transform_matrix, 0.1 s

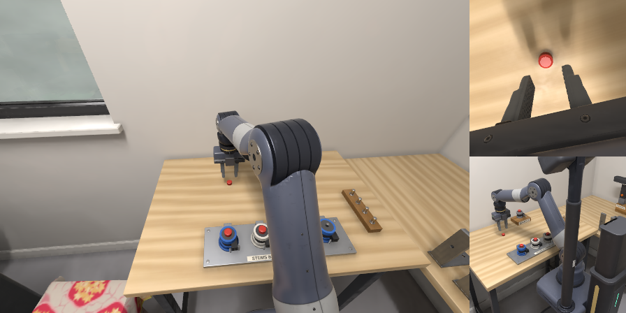R 579 118 62, -1 0 -100, 0 -100 0, 38. Base. Camera 28 147 584, 78 -7 -62, -9 -100 0
matrix: 1.000 -0.005 -0.009 0.579 -0.005 -1.000 -0.001 0.118 -0.009 0.001 -1.000 0.062; gripper: 0.038
base: 0.000 0.000 0.000

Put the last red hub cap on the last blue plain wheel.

matrix: 1.000 -0.004 -0.002 0.584 -0.004 -1.000 0.003 0.122 -0.002 -0.003 -1.000 0.047
